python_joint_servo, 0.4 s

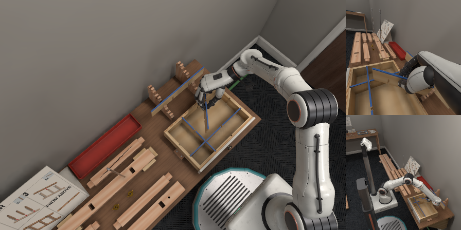R joints 35 51 84 -104 -85 103, 595 -148 170, -20 38 -90, 71 69 13, 0, tips 21 55 176, 33 76 177, 8 77 177, -14 61 79, -31 59 72. Torso joints 583. Base. Camera 403 268 1257, 23 -23 -94, -69 -73 1
arm.servo_j([0.607, 0.892, 1.473, -1.809, -1.480, 1.790])
arm.gripper.move(0.000)
arm.move_thumb(0.021, 0.055, 0.176)
arm.move_index(0.033, 0.076, 0.177)
arm.move_middle(0.008, 0.077, 0.177)
arm.move_ring(-0.014, 0.061, 0.079)
arm.move_little(-0.031, 0.059, 0.072)
torso.move(0.583)
base.move(0.000, 0.000, 0.000)

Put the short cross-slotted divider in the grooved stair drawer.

arm.servo_j([0.576, 0.990, 1.302, -1.894, -1.796, 1.784])
arm.move_thumb(0.025, 0.085, 0.163)
arm.move_index(0.030, 0.064, 0.172)
arm.move_middle(0.008, 0.063, 0.171)
arm.move_ring(-0.014, 0.062, 0.079)
